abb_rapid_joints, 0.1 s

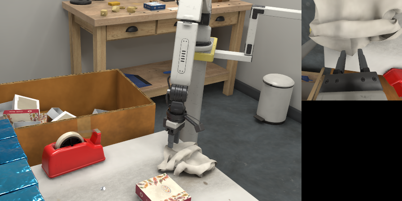R joints 1 58 105 -3 15 -68, 528 -10 797, 4 -2 -100, 94 -35 4, 30. Camera 1634 124 1497, -88 -18 -44, -22 97 5
MoveAbsJ [1.0,57.6,105.3,-3.2,15.0,-67.6], vmax, fine, tool0;
g_MoveTo 30.0;

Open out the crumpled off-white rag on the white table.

MoveAbsJ [0.7,58.4,105.0,-3.4,14.5,-67.1], vmax, fine, tool0;
